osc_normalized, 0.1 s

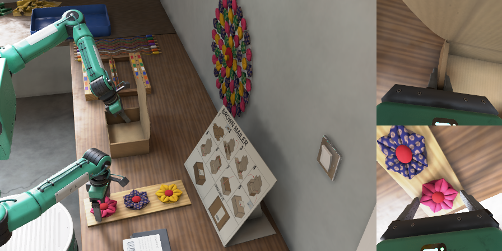R 454 -410 826, 0 0 -100, -33 -94 0, 106. L 599 93 821, 48 1 -88, 1 -100 0, 9. Base. Camera 478 -1476 1963, 20 77 -60, 97 -23 3

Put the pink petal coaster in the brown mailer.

[0.000, 0.000, 0.000, 0.000, 0.000, 0.000, -0.85, 0.000, 0.000, 0.000, 0.000, 0.000, 0.000, 0.86, 0.000, 0.000, 0.000]
